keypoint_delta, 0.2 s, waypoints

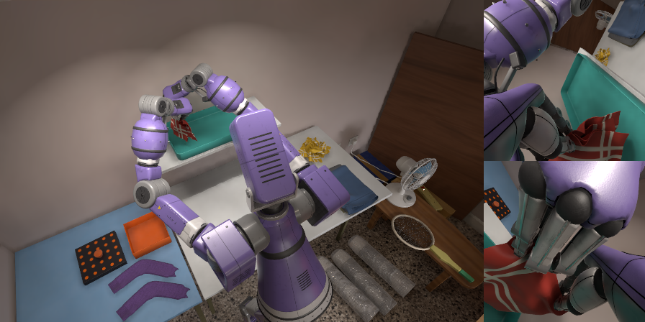R -311 749 1014, -27 81 52, -92 -6 -39, 0, tips 15 38 126, 21 52 126, 2 52 127, -13 48 122. L -267 751 930, -27 81 51, -86 3 -50, 1, tips 14 -34 125, 21 -49 125, 4 -50 127, -12 -48 122. Base. Camera 1329, -3 74 67, 100 3 0

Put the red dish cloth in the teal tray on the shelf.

R511516512504507491503507491t506544476i497475487m503485491r500500500 L512515510507504496499505491t507457478i497523488m502514491r500505498 B500500500
